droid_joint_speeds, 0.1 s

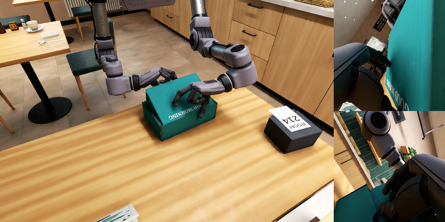R joints 0 5 112 91 -80 -94, 424 -34 106, 38 75 -54, -25 65 72, 13, tips 15 34 124, 22 62 126, 5 61 125, -11 40 66, -27 38 60. L joints 36 -9 70 64 -97 -97, 567 -29 94, 16 -58 -80, 36 78 -50, 90, tips 12 4 124, 26 -102 124, 5 -99 125, -11 -41 65, -27 -38 59. Torso joints 437. Base. Camera 1068 -271 567, -72 23 -66, 34 94 -4

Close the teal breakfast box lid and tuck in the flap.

[0.01, 0.05, -0.03, 0.05, 0.02, -0.02, 0.85, 0.000, 0.000, 0.000, 0.000, 0.000, 0.000, 0.000, 0.000, 0.000, 0.000, 0.000, 0.000, 0.000, 0.000, 0.000, 0.01, 0.00, -0.01, 0.00, 0.01, 0.00, 0.09, 0.000, 0.000, 0.000, 0.000, 0.000, 0.000, 0.000, 0.000, 0.000, 0.000, 0.000, 0.000, 0.000, 0.000, 0.000, 0.000, 0.000, 0.000, 0.00]
